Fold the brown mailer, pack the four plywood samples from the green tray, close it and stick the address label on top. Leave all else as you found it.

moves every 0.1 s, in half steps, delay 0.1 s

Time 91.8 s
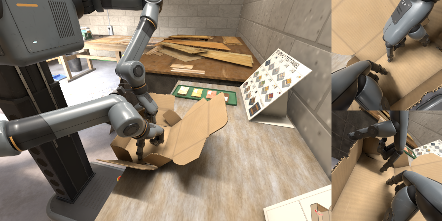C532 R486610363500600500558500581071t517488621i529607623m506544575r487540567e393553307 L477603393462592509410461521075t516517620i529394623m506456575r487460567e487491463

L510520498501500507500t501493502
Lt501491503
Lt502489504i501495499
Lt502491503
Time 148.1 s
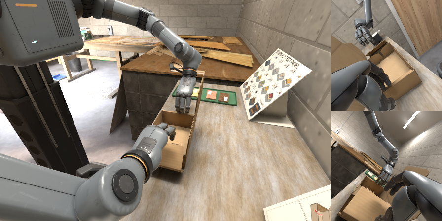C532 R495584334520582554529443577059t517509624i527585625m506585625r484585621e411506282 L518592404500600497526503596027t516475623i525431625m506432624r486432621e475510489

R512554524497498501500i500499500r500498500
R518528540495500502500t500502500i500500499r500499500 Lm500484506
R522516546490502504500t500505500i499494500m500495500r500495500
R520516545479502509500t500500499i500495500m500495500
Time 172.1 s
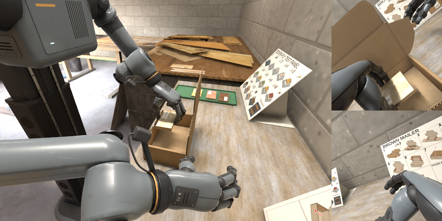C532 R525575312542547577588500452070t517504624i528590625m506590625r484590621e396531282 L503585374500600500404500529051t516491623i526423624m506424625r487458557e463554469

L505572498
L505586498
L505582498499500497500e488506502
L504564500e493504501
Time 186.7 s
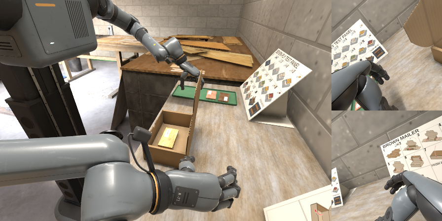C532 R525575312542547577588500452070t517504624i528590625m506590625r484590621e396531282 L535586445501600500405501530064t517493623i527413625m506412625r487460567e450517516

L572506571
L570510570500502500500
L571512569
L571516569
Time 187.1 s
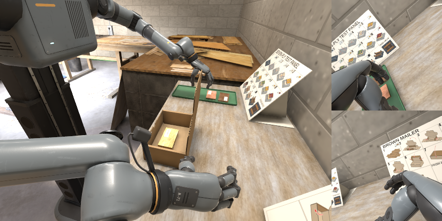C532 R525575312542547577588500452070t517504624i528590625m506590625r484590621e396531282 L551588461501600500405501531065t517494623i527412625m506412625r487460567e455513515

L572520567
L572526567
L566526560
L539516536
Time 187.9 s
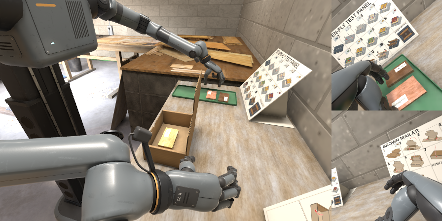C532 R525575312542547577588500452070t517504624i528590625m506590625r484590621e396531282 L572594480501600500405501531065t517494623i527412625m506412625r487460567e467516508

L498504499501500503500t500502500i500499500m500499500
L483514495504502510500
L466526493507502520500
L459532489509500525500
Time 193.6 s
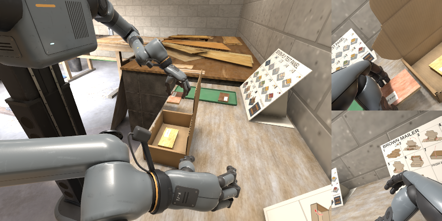C532 R525575312542547577588500452070t517504624i528590625m506590625r484590621e396532282 L514584423501600500405501530051t516490623i526422625m506423625r486458556e449532509

L474500396e543560418
L478502396e539556410
L483504395499498502500e537550405
L488504400e535540404
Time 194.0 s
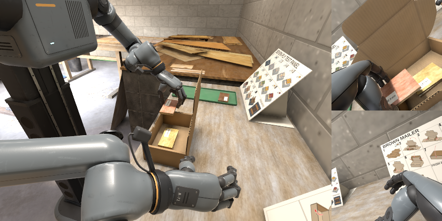C532 R525575312542547577588500452070t517504624i528590625m506590625r484590621e396531282 L506584398500600500404500529051t516490623i526423625m506423625r486458556e457546492

L493504417e527526420
L497504440e517514442
L498502469
L499500491
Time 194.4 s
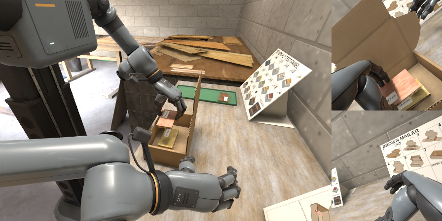C532 R525575312542547577588500452070t517504624i528590625m506590625r484590621e396531282 L504585379500600500404499528051t516490623i526423625m506423625r486458556e463552474

hold
hold
hold
hold
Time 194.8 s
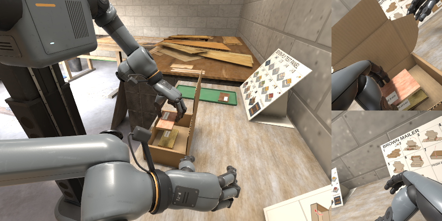C532 R525575312542547577588500452070t517504624i528590625m506590625r484590621e396531282 L504585378500600500404500529051t516490623i526423625m506423625r486458556e464552473

L502528501501500498500
L504556500
L507564499499500497500
L505562498
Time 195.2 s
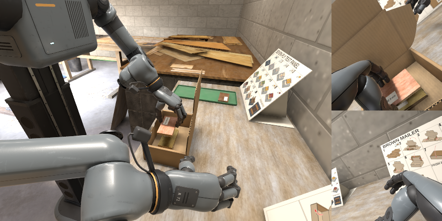C532 R525575312542547577588500452070t517504624i528590625m506590625r484590621e396531282 L505591378500600501404500528051t516490623i526423625m506423625r486458556e462553473

L503552499
L500538500e497502501
L500526500
L502516501
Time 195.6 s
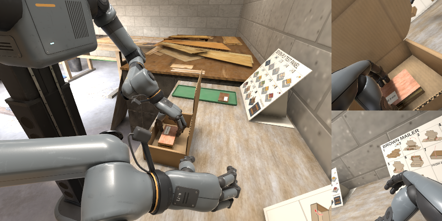C532 R525575312542547577588500452070t517504624i528590625m506590625r484590621e396531282 L505603378501600500404501529051t516490623i526423625m506423625r486458556e460554473

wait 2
L500504500
hold
Lt501489500i500506500m500505499
L500500500t500496500i500502500m500502500
L500498500t500501500i500499500m500499500
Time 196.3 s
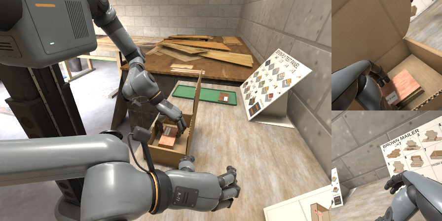C532 R525575312542547577588500452070t517504624i528590625m506590625r484590621e396531282 L506604377501600500404501529051t516490623i526423625m506423625r486458556e460554473

L500496500t500501500i500499500
L500494500t500502500i500498500m500498500
L499480502t500502500i500497500m500497500
L499462502t500504500i501494500m500494500r500501502
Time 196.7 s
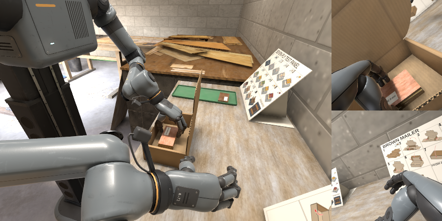C532 R525575312542547577588500452070t517504624i528590625m506590625r484590621e396531282 L506604377501600500404501529055t516493624i526421625m506421625r486458556e460554473

L497432507t501502500i501494500m500493500r500501505
L494412519t501499500m500495500r500500506e515486517
L496428550r500501505e504476547
L500456584500502500500r500501505
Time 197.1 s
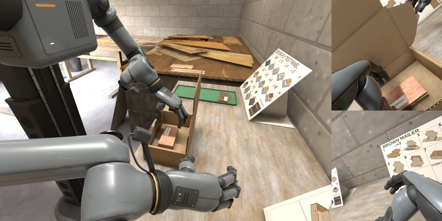C532 R525575312542547577588500452070t517504624i528590625m506590625r484590621e396531282 L505590379501600500404502528064t516495624i527415625m506414625r487459560e462552475

L507478603r500501504
L512492607502502501500r500500503
L519498605502504501500r500500502e465438594
L526500604e468428588
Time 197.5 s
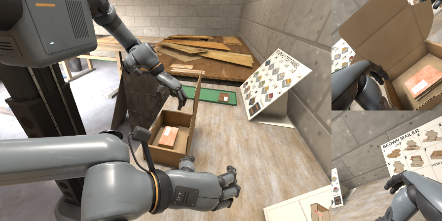C532 R525575312542547577588500452070t517504624i528590625m506590625r484590621e396531282 L506584400501600500405502530062t517493623i527414625m506414625r487460565e456544494

L539502599500502500500e472426573
L552504589500502500500e481430555
L570506577500502500500
L583508565500502500500
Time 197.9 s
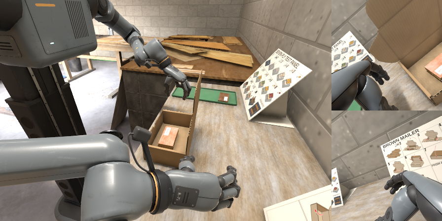C532 R525575312542547577588500452070t517504624i528590625m506590625r484590621e396531282 L515584422501600499405501532062t517493623i527414625m506414625r487460567e450528511

L591506557500502500500
L592506555501502498500t500502500i500497500m500497500
L591506557501502498500t500505500i501494500m500494500
L591508557500502500500m500495500
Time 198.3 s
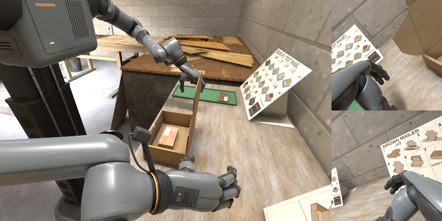C532 R525575312542547577588500452070t517504624i528590625m506590625r484590621e396531282 L532585434501600499406501534062t517493623i527414625m506414625r487460567e454521513

L592506555500502500500
L592508555501502498500
L592508555501502498500
L591510553500502500500
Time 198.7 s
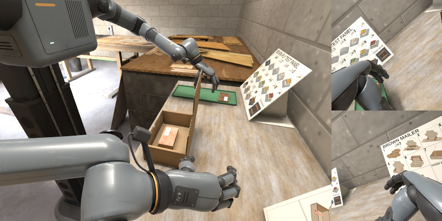C532 R525575312542547577588500452070t517504624i528590625m506590625r484590621e396531282 L555587448501600500407501536072t517498624i528409625m506409625r487460567e461519510

L591516553500502500500
L591522553501502498500
L591526551501502498500
L585528546501502498500
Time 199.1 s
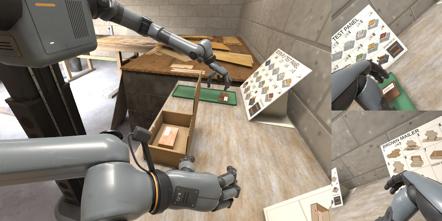C532 R525575312542547577588500452070t517504624i528590625m506590625r484590621e396531282 L575591460501600499407501537072t517498624i528408625m506409625r487460567e472519502

L549518527
L514506508
hold
hold
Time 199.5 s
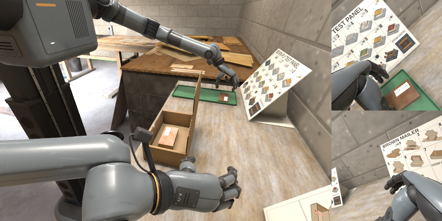C532 R525575312542547577588500452070t517504624i528590625m506590625r484590621e396531282 L587595466501600499408501538073t517498624i528408625m506409625r487460567e480521493

hold
hold
hold
L500500500
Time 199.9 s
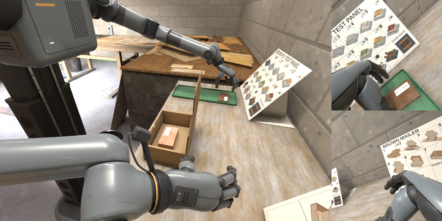C532 R525575312542547577588500452070t517504624i528590625m506590625r484590621e396531282 L587594466502600500407502538073t517498624i528408625m506409625r487460567e480521493

L500500500
hold
hold
L506534496500502500500
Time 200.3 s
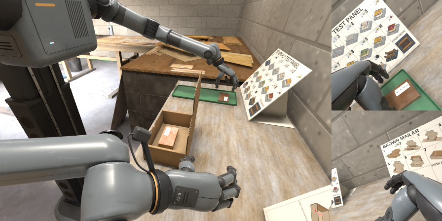C532 R525575312542547577588500452070t517504624i528590625m506590625r484590621e396531282 L587594466502600500407502538073t517498624i528408625m506409625r487460567e480521492

L510564496500504500500
L508564497
L503548499
L500532500
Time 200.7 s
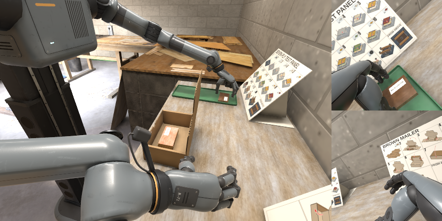C532 R525575312542547577588500452070t517504624i528590625m506590625r484590621e396531282 L588603466501600500408501540073t517498624i528408625m506409625r487460567e483526485

L499520502
L500510500
hold
hold
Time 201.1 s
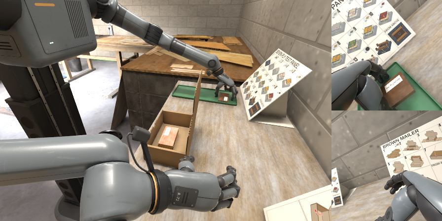C532 R525575312542547577588500452070t517504624i528590625m506590625r484590621e396531282 L588609466502600500408502539073t516498623i528408625m506409625r487460567e484527481

Lt500496500i500502500m500503500
Lt500490500i499508500m500508500
Lt500486500i499511500m500512500
Lt500486500i499511500m500512500
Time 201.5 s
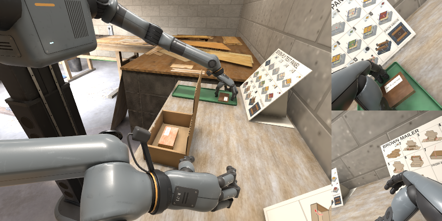C532 R525575312542547577588500452070t517504624i528590625m506590625r484590621e396531282 L589609466501600500408501539071t516498623i527411625m506411625r487460567e484527481

Lt501487501i499511500m500512500
Lt501487500i500505500m500505500
Lt501499500i500500499m500501500
Lt501493500i500501499m500501499r500500499
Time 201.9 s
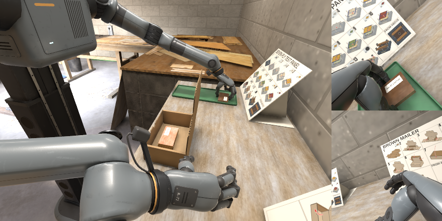C532 R525575312542547577588500452070t517504624i528590625m506590625r484590621e396531282 L588609466501600500408501539053t516492624i526422625m506423625r487460567e484527481

Lt501488499i500504499m500504498r500500497
Lt501484499i500506500m500506499
Lt501485499m500505499r500500497
Lt501484499i500506500m500506499r500500497
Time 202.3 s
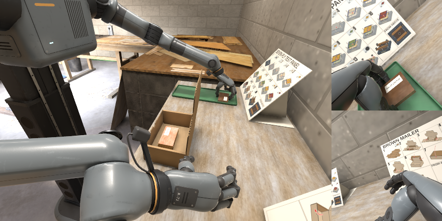C532 R525575312542547577588500452070t517504624i528590625m506590625r484590621e396531282 L588609466501600500408501539052t516491623i526422624m506423624r487460564e484527481

Li500507499m500507499
Lr500500497
Lr500500497
hold
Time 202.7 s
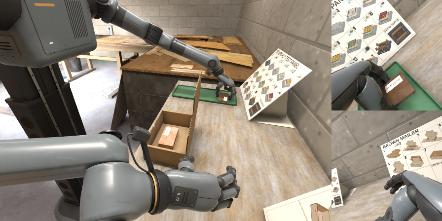C532 R525575312542547577588500452070t517504624i528590625m506590625r484590621e396531282 L588609466501600500408501539051t516491623i526423624m506424625r487460561e484527481

Lr500499497
L500506500
L500494500
L498474499
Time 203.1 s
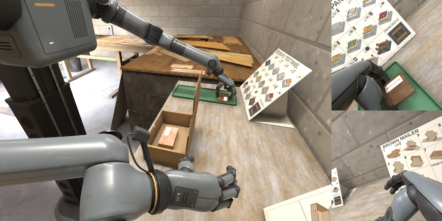C532 R525575312542547577588500452070t517504624i528590625m506590625r484590621e396531282 L588609466501600500408501539051t516491623i526423624m506424625r487459558e484527481

L489440495500498500500t501484499r500499499e481472557
L472420489
L444436473500498500500
L421464456
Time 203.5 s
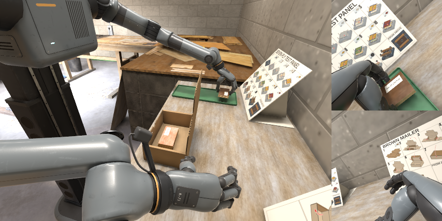C532 R525575312542547577588500452070t517504624i528590625m506590625r484590621e396531282 L586598464501600500408501539051t516491623i526423624m506423625r487458557e480522492

L411480448497498501500
L411486448497496501500
L409488447
L409488447499498502500
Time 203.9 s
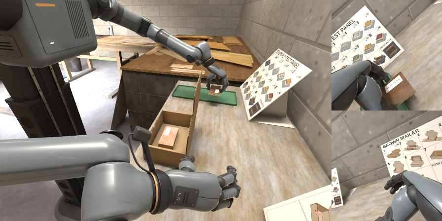C532 R525575312542547577588500452070t517504624i528590625m506590625r484590621e396531282 L568592454501600500407501537051t516491623i526423624m506423625r486458556e468520505

L410486450
L410488450500498500500
L409488447502496501500
L409486447
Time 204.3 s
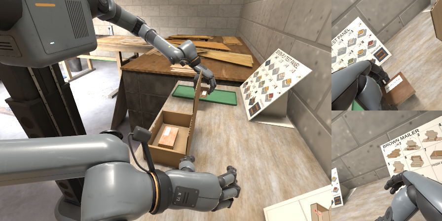C532 R525575312542547577588500452070t517504624i528590625m506590625r484590621e396531282 L548589443502600500406501535051t516491623i526423624m506423625r486458556e459520511

L411488448499498502500e476506510
L411488448
L411488448499498502500
L415488443
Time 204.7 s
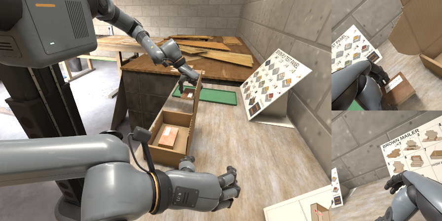C532 R525575312542547577588500452070t517504624i528590625m506590625r484590621e396531282 L530586432501600500406501533051t516491623i526423624m506423625r486458556e453522513

L426490433501498503500
L440494421501498503500
L458496409500498500500
L470500401500498500500e536566424
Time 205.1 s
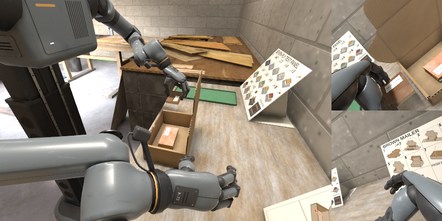C532 R525575312542547577588500452070t517504624i528590625m506590625r484590621e396531282 L511584416500600500405500531051t516491623i526423624m506423625r486458556e452532507

L477502399499498502500e542558414
L479502398499498502500e538552408
L484502398e536546402
L488504400500498500500e532536403
